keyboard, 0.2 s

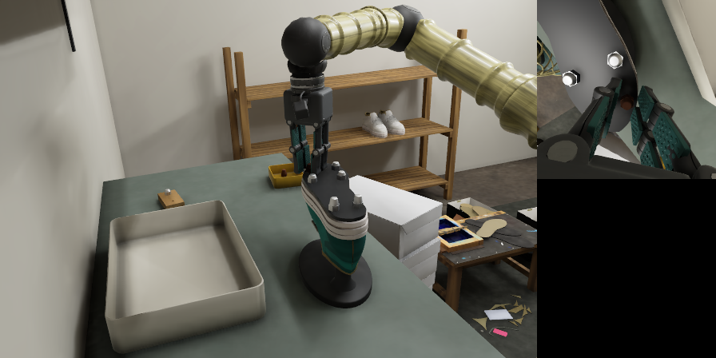R 63 312 852, 1 100 1, -85 0 53, 25. Base. Camera 517, -2 37 93, 100 7 0

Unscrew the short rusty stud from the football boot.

> e22
